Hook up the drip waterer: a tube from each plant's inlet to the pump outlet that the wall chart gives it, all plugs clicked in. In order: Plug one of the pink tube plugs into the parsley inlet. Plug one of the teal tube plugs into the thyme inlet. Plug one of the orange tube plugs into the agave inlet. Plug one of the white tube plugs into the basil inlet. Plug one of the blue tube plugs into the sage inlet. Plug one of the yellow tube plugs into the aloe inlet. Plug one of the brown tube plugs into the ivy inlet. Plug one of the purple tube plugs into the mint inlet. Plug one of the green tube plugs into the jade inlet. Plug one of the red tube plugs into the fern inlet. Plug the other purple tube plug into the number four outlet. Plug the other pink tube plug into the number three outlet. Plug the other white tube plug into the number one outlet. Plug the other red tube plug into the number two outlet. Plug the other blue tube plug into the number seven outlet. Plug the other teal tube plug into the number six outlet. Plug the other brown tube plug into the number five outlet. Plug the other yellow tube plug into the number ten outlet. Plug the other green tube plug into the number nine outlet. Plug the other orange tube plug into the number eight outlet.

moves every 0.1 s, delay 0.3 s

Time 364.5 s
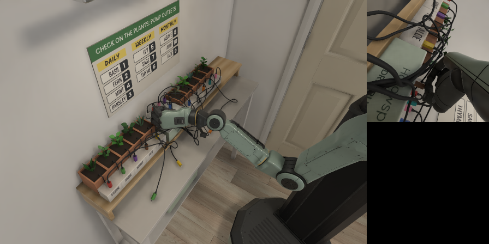C546 R474674434440520577420489441000t521551629i526563631m508552586r487548576e602690369

Rr500501497
Rt503515491i502483489m500500496r500501497
Rt502514492i499485490m500501497
Rr500501498
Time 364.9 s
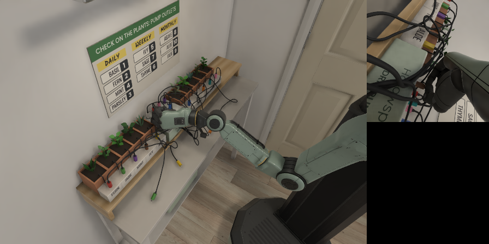C546 R474674434440520577420489441000t522551628i527563631m508553581r487548573e602690369

Rt504513493m500501500r500502499
Rt504510495i502488494m500500501r500501500
Rt504507496i502491495m500500502r500500501
Rt503504498i501493497m500499503r500499502
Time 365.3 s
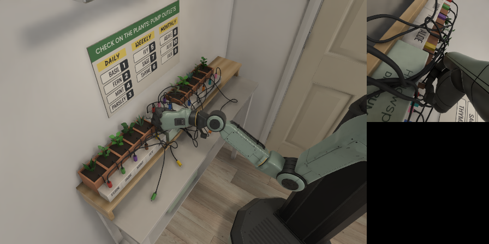C546 R474675434440521577420489440000t520551628i525563630m508553577r487550570e602690369

Rt502503499i499495498m500499504r500499503
R497509501i500495498m500499504r500499504
Rm500500504
R497508502r500500503
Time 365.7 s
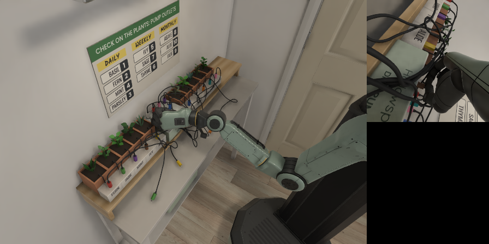C546 R474675434440521577420489440000t521550628i526562631m508553579r487550570e602690369

R498509503
R499509504m500500501
R500509503
R501509502
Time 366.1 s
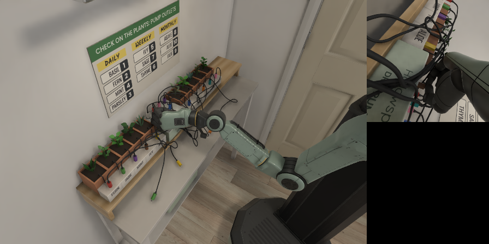C546 R474675434440521577420490440000t521550628i525563631m508552584r487549574e602690369

hold
R500509500
R499509499
R498509499t502504498
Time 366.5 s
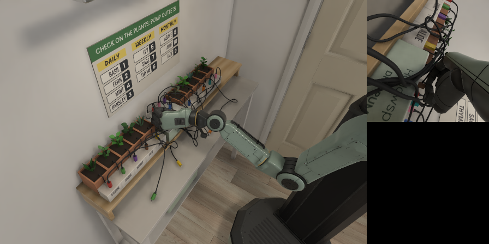C546 R474675434440521577420489440000t521550629i525564631m508552585r487550575e603690369

hold
R498508502
hold
hold
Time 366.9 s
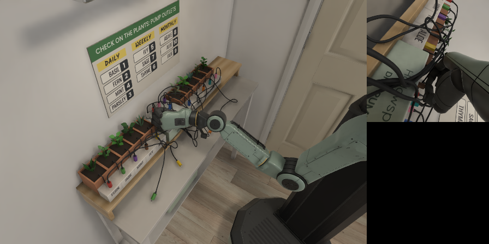C546 R474675434440521577420490441000t521550629i525563631m508552585r487550575e603690369

hold
hold
hold
hold
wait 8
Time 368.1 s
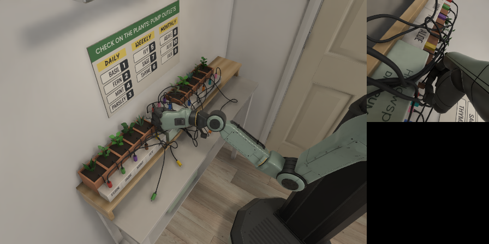C546 R474675434440521577420490440000t521550628i525563631m508552585r487550575e603690369

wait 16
R499505501r500499500
R499502501t502500499i500499498m500500502r500499501
R498501502t502493500i499506499m500500503r500499503
R499500501t502489501i499511499r500500504
Ri499510500m500500503r500500503
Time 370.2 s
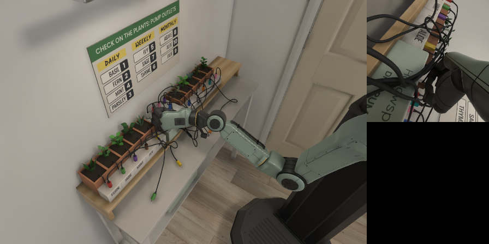C546 R474675434440521577420490440000t521550628i525563631m508552585r487549576e602690369

Rt500491501i499508500
R501500498i499504501
R503499496t500496500i499503501
R506497492t500494500i499505500
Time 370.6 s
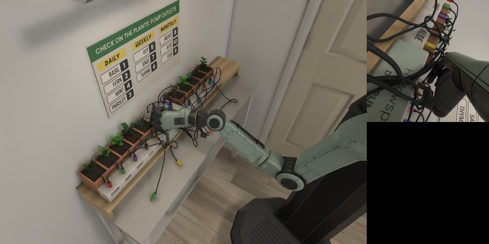C546 R474675434440521577420490440004t522540629i524574630m508552589r487548579e602690369

R509495489i499506500
R511492486t500498500i500502500
R512489484t500501500i500499500
R512486483i500497500
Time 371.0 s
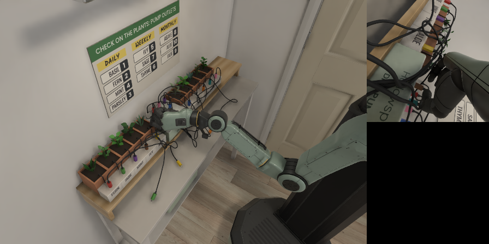C546 R476674432440522577420490440013t522534628i523579631m508552589r487548580e604691368

R512485484i500498500
R512485486
R510486488
R506490491
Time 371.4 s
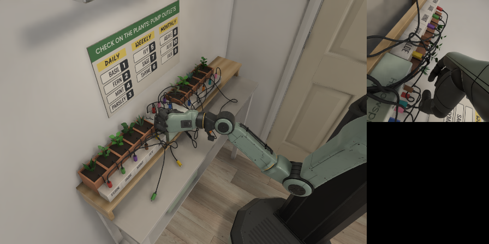C546 R481669425440521577420490440013t522534628i523579631m508552589r487548580e608692365

R504495494
R502498497
hold
hold
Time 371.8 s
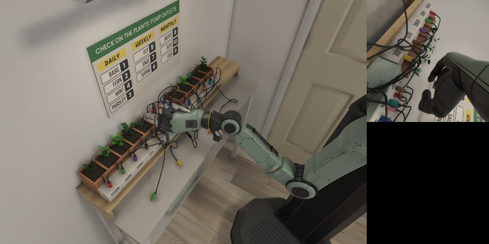C546 R485664420440521577420490440013t522534628i523579631m508552589r487548580e610693363

R503501498498500498500
R508502494496500496500
R514504489492500493500
R518508485488499490500
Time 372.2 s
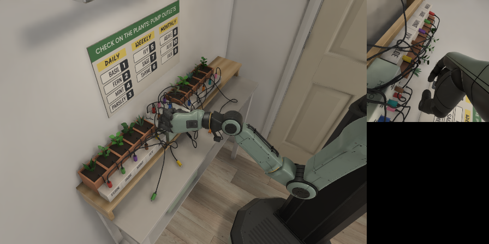C546 R486664419440522577420490440013t522534628i523579631m508552589r487548580e610693362

R520511482487499489500
R519515480486499488500
R516520479484500486500
R513525480484500486500
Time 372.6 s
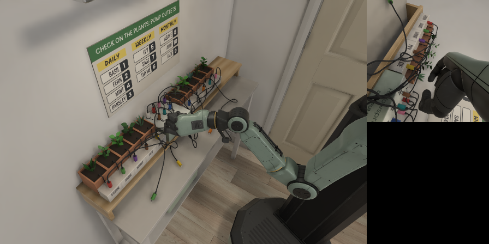C546 R492667414443539572420492441013t522534628i523579631m508552589r487548580e611693362

R510529482484499486500
R506533485484499486500
R502537490484499486500
R499541493483499486500
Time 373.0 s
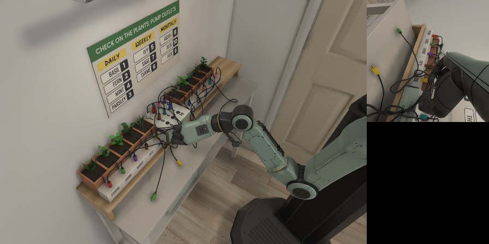C546 R500678404453564560419495442013t522534628i523579631m508552589r487548580e610693362

R497543496484499486500
R496545499485499487500
R495543502486500489500
R494538503488500491500
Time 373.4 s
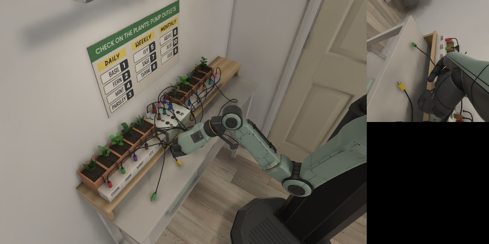C546 R501696399468585541419498442013t522534628i523579631m508552589r487548580e607692364

R496526503492499494500
R498516502496500496500
R499507501
R500501500500500500500
